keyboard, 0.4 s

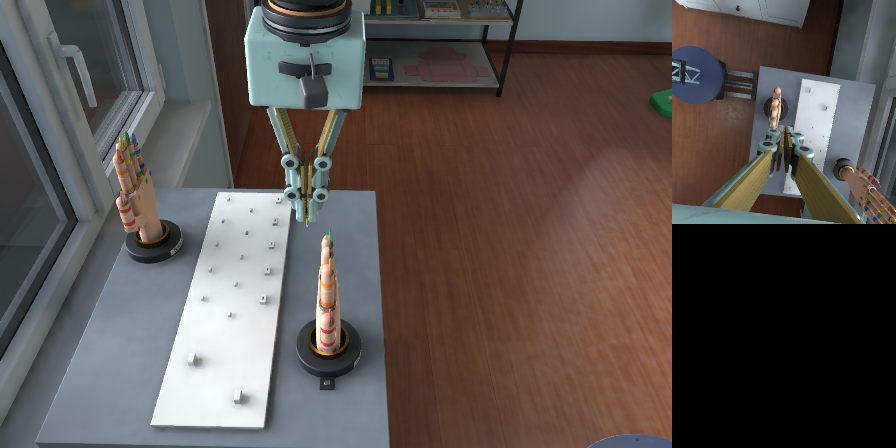R -36 454 540, -3 100 1, -100 -3 1, 1. Base. Camera 1544, 0 67 74, 100 -1 0

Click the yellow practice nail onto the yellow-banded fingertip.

> d27 f6 s24 x1
